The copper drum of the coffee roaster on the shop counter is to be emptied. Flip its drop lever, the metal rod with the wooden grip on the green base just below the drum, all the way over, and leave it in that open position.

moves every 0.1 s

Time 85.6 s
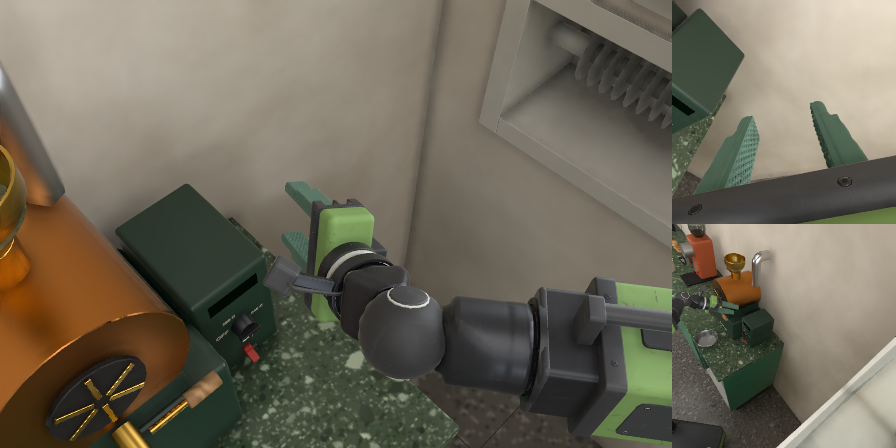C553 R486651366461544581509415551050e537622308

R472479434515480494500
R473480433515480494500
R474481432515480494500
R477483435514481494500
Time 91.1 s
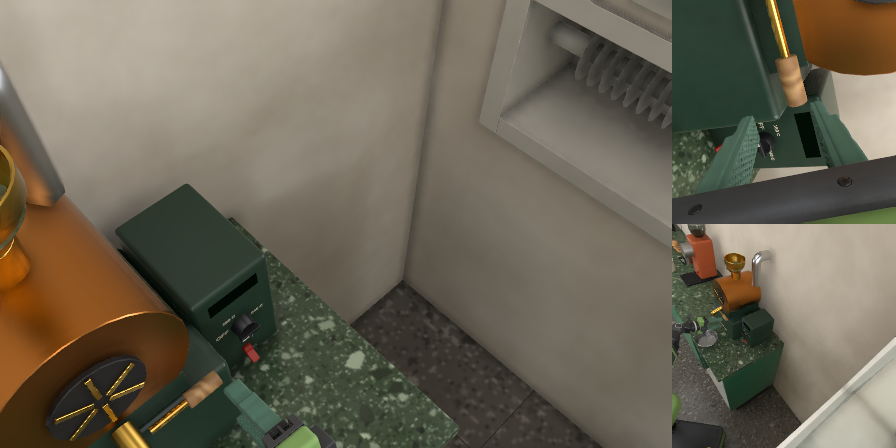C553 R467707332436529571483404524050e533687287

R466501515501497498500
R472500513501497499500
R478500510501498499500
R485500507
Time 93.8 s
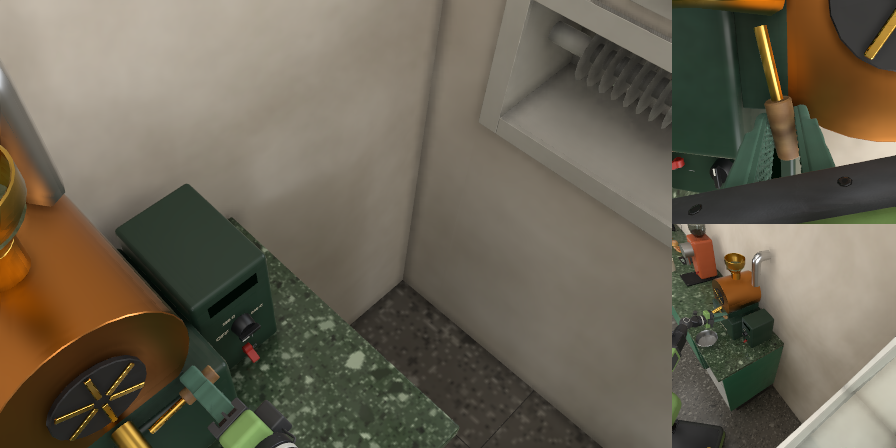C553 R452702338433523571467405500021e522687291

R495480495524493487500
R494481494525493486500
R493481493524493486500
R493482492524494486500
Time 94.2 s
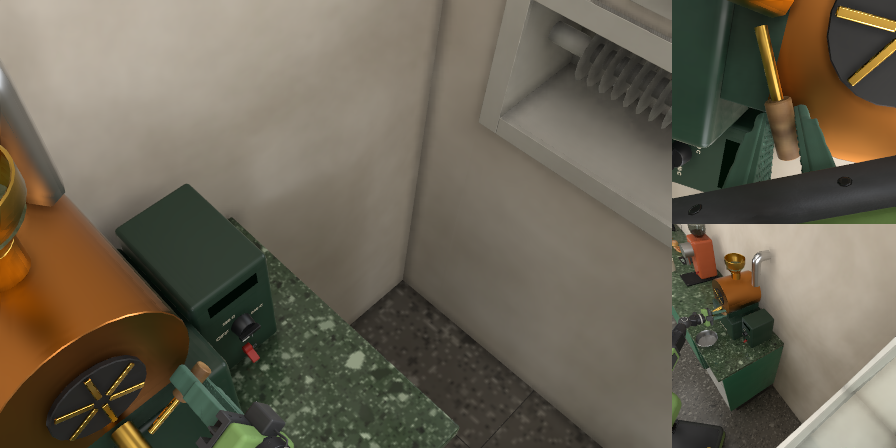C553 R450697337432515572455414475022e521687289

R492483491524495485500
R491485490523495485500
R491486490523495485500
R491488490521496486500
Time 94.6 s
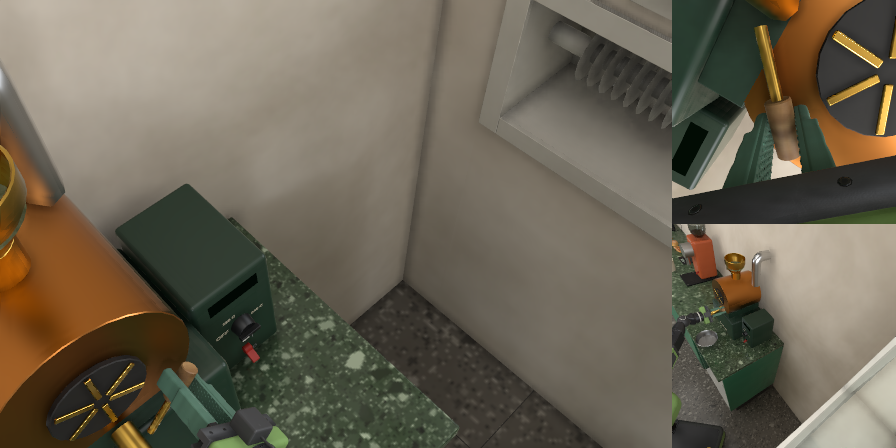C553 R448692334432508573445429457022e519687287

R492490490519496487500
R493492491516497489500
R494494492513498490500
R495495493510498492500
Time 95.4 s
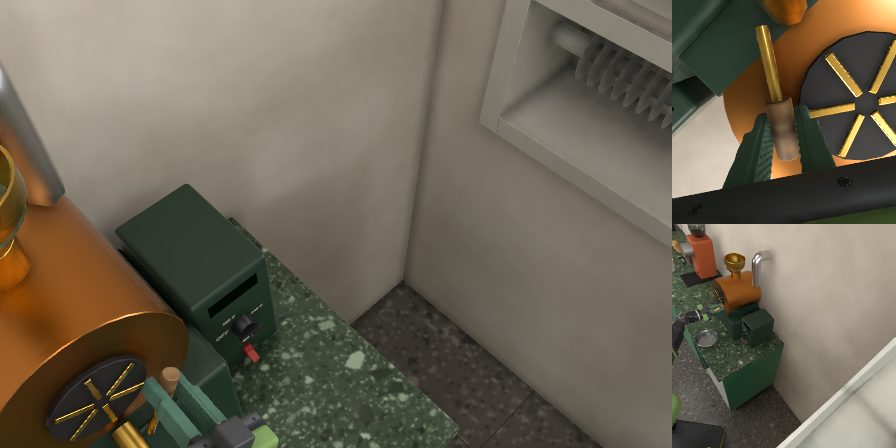C553 R445689331431502572436452440022e516687284

hold
R498498496504499497528
hold
hold
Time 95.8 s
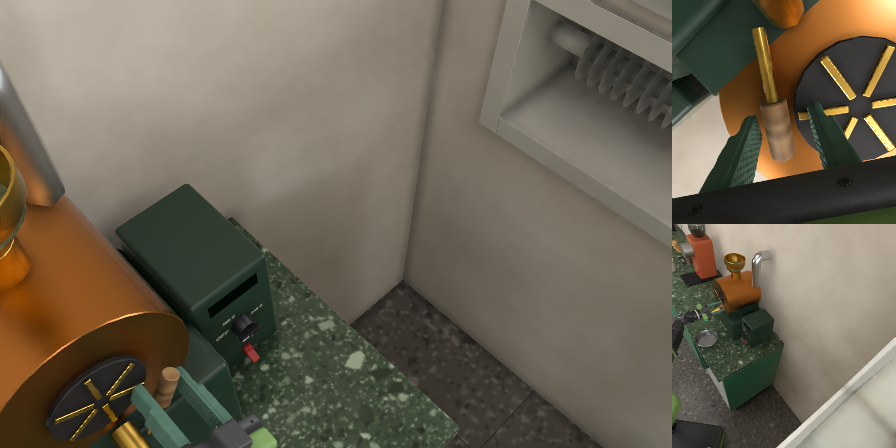C553 R445688330430502572435455439045e516687284

hold
hold
hold
R504500498499500501500
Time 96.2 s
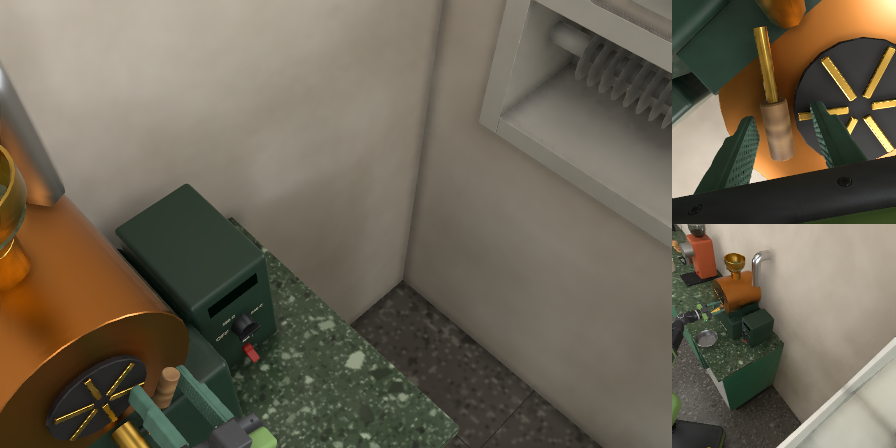C553 R445688330430502572435456438050e516687284

R511502494496500503500
R514502491495500504500
R511502493496500503500
hold
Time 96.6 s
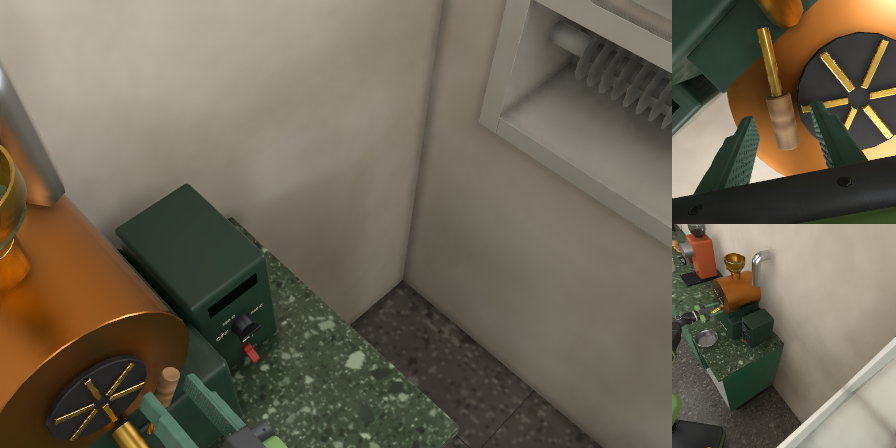C553 R448689328430503571437451440050e520687282

hold
hold
hold
R510500503500501500500
R522500506500502500500
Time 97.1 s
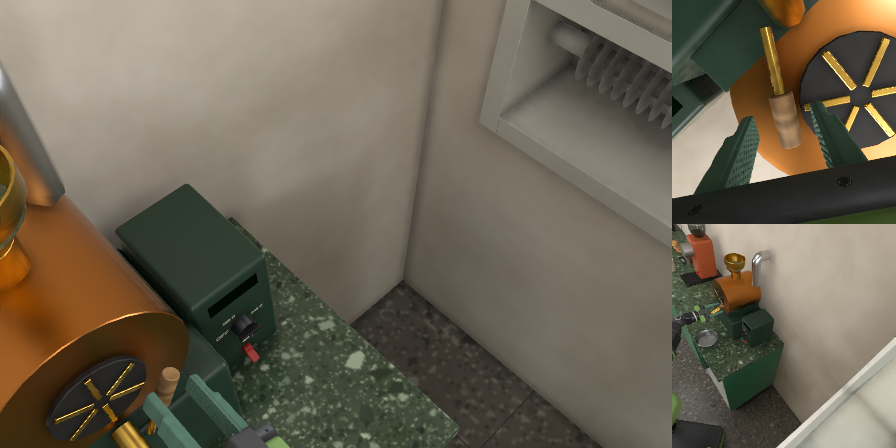C553 R450689328430503572436451440050e521687282

R536500510500504500500
R545500514500506500500
R551500518500509500500
R553500520500511500500
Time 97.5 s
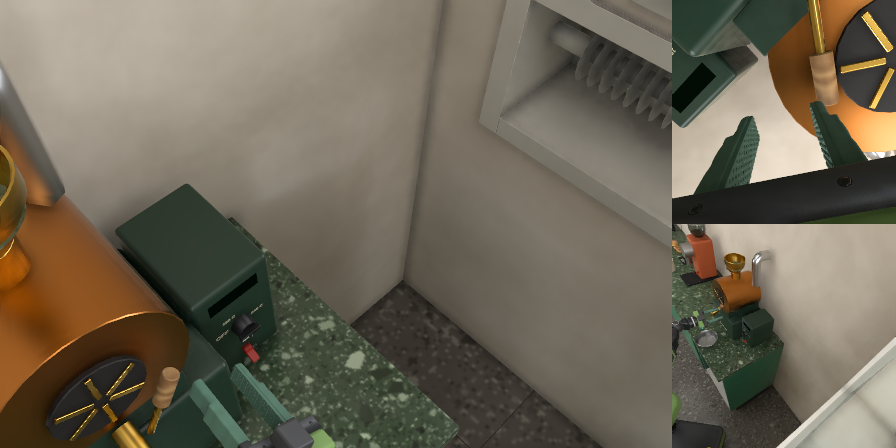C553 R464689333436503576433451445050e531687283

R548500519500511500500
R539501516500510500500
R524501510
R512501505500504500500
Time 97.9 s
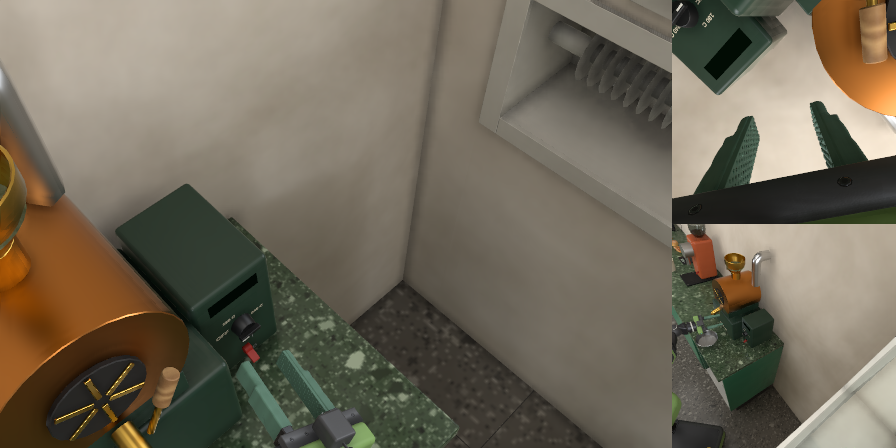C553 R476689337443503582428451452050e539687284

R504500502
hold
hold
hold
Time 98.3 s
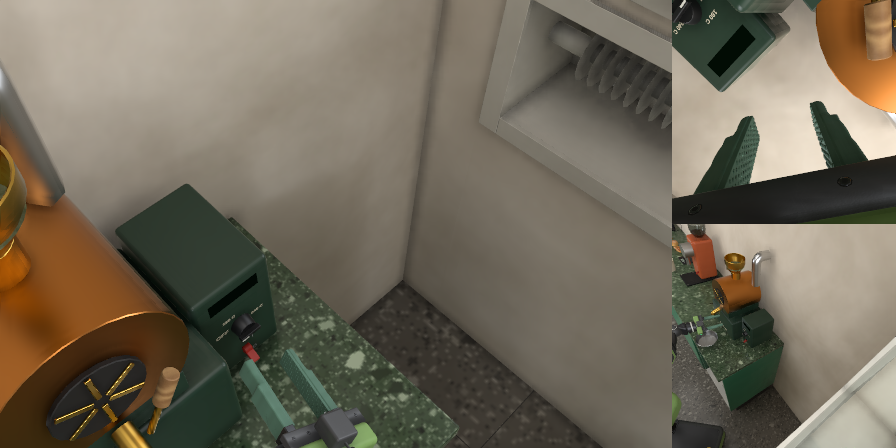C553 R477689338444503583427451452050e539687284

hold
hold
hold
hold
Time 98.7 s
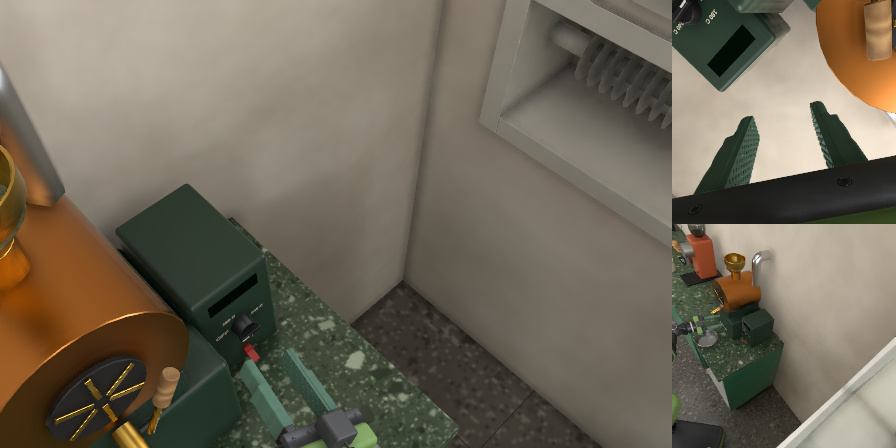C553 R477689338444503583427451452050e539687284

hold
hold
hold
hold
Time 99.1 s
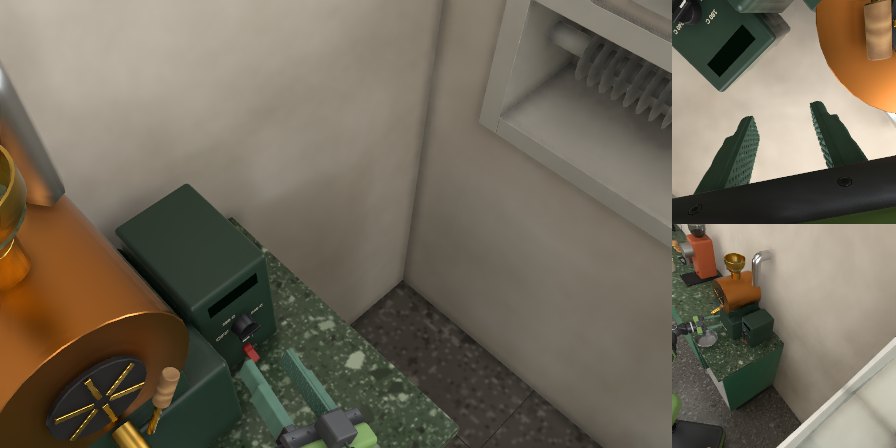C553 R477689338444503583427451452050e539687284

done
